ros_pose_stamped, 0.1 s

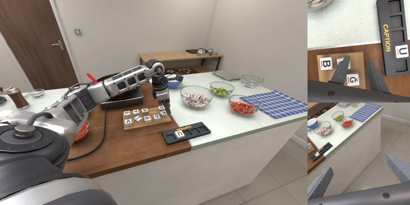R 277 -279 347, 75 34 -57, 38 -92 -4, 110. L 507 339 85, 25 -18 -95, -76 -65 -8, 37. Base. Head 43 33. Camera 105 61 430, 62 57 -54, 68 -73 0
right_pose: {position: {x: 0.2769, y: -0.2790, z: 0.3468}, orientation: {x: -0.870, y: -0.162, z: -0.453, w: 0.108}}
right_gripper: {position: 0.1100}
left_pose: {position: {x: 0.5069, y: 0.3388, z: 0.0851}, orientation: {x: 0.895, y: -0.417, z: 0.155, w: 0.028}}
left_gripper: {position: 0.0369}
base: {forward: 0.0000, left: 0.0000, turn_left: 0.000}
head: {pan: 0.748, tilt: 0.575}

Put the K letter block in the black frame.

left_pose: {position: {x: 0.5184, y: 0.3649, z: 0.0812}, orientation: {x: 0.945, y: -0.266, z: 0.189, w: 0.037}}
